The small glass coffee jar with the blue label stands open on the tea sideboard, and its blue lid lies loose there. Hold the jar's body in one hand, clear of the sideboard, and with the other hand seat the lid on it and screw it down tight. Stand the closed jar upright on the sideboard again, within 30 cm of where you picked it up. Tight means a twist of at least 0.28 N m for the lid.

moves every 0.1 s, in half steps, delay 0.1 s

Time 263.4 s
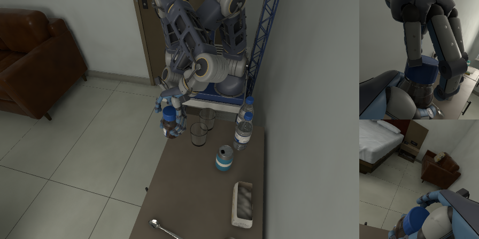C549 R484623364481594473421501561070t513498605i520580605m505580605r492534555e488560436 L482639361445543428421502561031t514483603i517440603m503440604r489433601e535558427

R498462500
R494450502
R482442507
R463442514500498500500 Lt502468490i500514498
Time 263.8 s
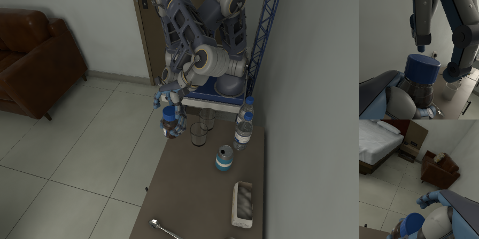C549 R483616363481594473421501561069t513498605i520580605m505580605r492534555e489559437 L482639361445543428421502561031t514483603i517440603m503440604r489433601e535558427

R449446521500496502500 L506508494500496500500
R440448524500494502500 L515526481500488500500
R444454523 L524546465502482500500
R453462521502496502500 L533558454502476500500
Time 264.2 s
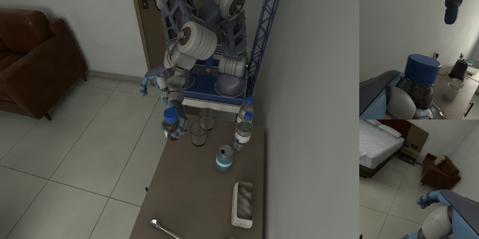C549 R472603367481594472419501559069t513498605i520580605m505580605r492534555e487555447 L484643358449543425418502557031t513483603i517439604m503440604r489433601e532562421

R469476514 L537566448502472500500
R488488507 L539568446502470500500
L539568446502470500500
L537566448502472500500
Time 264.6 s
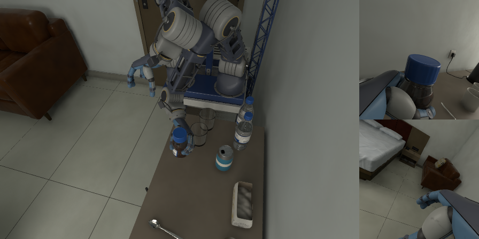C549 R466599370481594473418500558069t513498605i520580605m505580605r492534555e487554449 L493657346466544417408501539031t513483603i517439604m503440604r489433601e526573406

L537566448502472500500e486564437
L537566446502472500500
L533566450498472500500
L525562455492474502500
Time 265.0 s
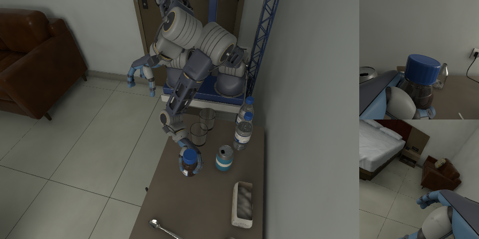C549 R466599370480594473418500558069t513498605i520580605m505580605r492534555e487554449 L501672334484545412402500518031t513483603i517439604m503440604r489433601e522587394

L518554463488480501500
L512542471486486501500
L505526484490490501500
L502510494
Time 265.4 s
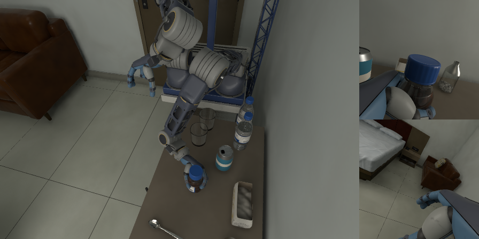C549 R466599369480594473418500558069t513498605i520580605m505580605r492534555e487554449 L505684326496537407400500504031t513483603i517439604m503440604r489433601e517600388

hold
hold
hold
L500504502504500498500
L500512502508500495500
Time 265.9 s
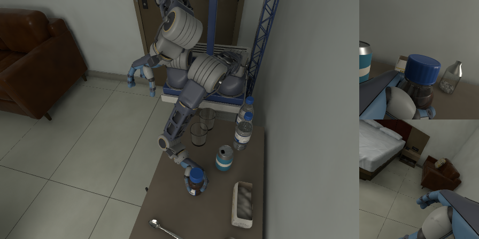C549 R466599370480594473418500558069t513498605i520580605m505580605r492534555e487554449 L505684325497537407400500503031t513483603i517439604m503440604r489433601e517601387

L500518500510500493500
L500518500508500495500
L500514502
L500510502502500498500
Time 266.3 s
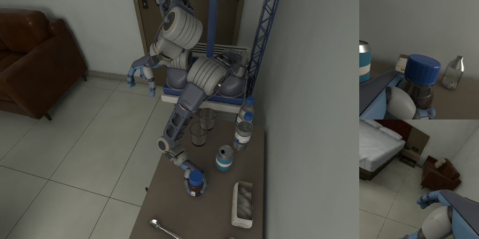C549 R466599369481594473418500558069t513498605i520580605m505580605r492534555e487554449 L505688325499542409400504503031t513483603i517439604m503440604r489433601e517603386

hold
L502498502
hold
hold
